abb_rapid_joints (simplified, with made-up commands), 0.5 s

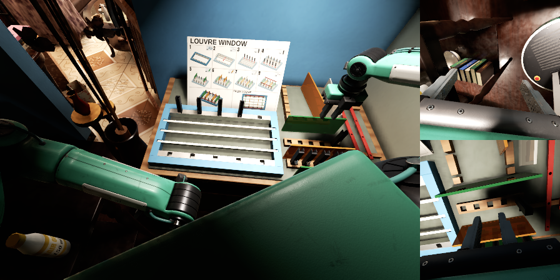R joints 45 99 -67 108 89 -66 39, 385 -610 176, 1 0 -100, -49 -87 0, 29. L joints 77 4 -120 123 -111 100 -98, 298 65 91, 16 46 -87, -66 -61 -44, 110. Torso joints 794. Base. Head -24 56. Camera 120 -32 713, 52 -22 -83, -40 -92 0
T_ROB_R: MoveAbsJ [44.6,99.5,-67.4,108.0,89.5,-66.1,39.2], v10, fine, tool0;
T_ROB_R: g_MoveTo 29.3;
T_ROB_L: MoveAbsJ [76.9,4.3,-120.2,123.1,-110.9,100.3,-97.6], v10, fine, tool0;
T_ROB_L: g_MoveTo 110.0;
Set_torso [794.1];
Set_base [0.0,0.0,0.0];
Set_head [-23.6,55.5];

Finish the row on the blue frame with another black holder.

T_ROB_R: MoveAbsJ [42.3,106.8,-74.1,104.7,95.4,-57.4,27.3], v200, fine, tool0;
T_ROB_L: MoveAbsJ [76.9,4.3,-120.2,123.0,-111.0,100.3,-97.7], v10, fine, tool0;
Set_head [-23.6,55.4];
